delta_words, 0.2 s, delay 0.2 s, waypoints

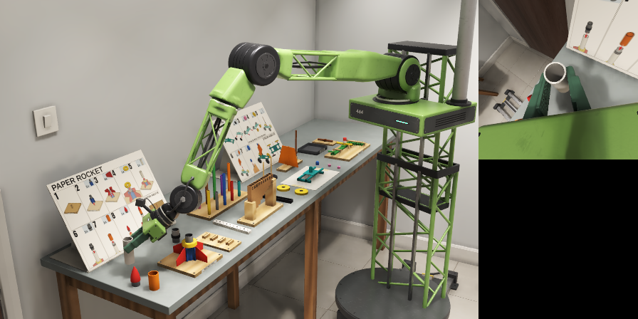R -368 787 1513, -79 59 -15, -18 0 98, 29. Base. Camera 874, -1 32 95, 100 3 0

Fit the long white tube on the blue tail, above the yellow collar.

R right 96 up 47 away 33 tipaway 0 close 5 B500500500
